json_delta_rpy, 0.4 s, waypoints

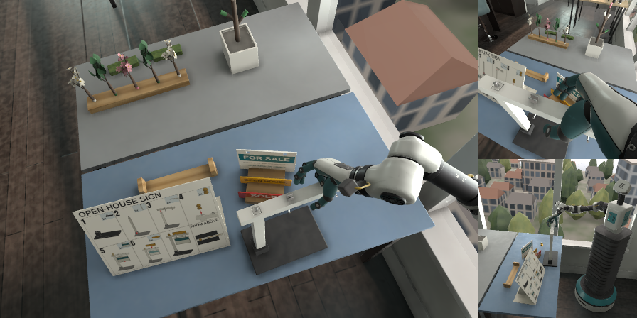R 524 -382 1162, 31 43 -85, 78 -63 -3, 57, tips 15 11 124, 24 83 126, 6 83 126, -10 40 66, -21 39 60. Base. Camera 470 -88 1891, 30 -36 -88, -87 -48 -9

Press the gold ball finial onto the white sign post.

{"arm": {"position": {"x": -11.8, "y": -35.0, "z": 71.9}, "rotation": {"roll": 13.9, "pitch": 5.4, "yaw": -10.1}, "grip": 0.79, "thumb": {"thumb_x": 0.0, "thumb_y": -10.1, "thumb_z": 0.0}, "index": {"index_x": 0.0, "index_y": 9.7, "index_z": -0.1}, "middle": {"middle_x": 0.0, "middle_y": 9.8, "middle_z": 0.0}, "ring": {"ring_x": 0.0, "ring_y": 0.0, "ring_z": 0.1}, "little": {"little_x": 0.6, "little_y": 0.0, "little_z": -0.6}}, "base": {"forward": 0.1, "left": -0.1, "turn_left": 0.0}}
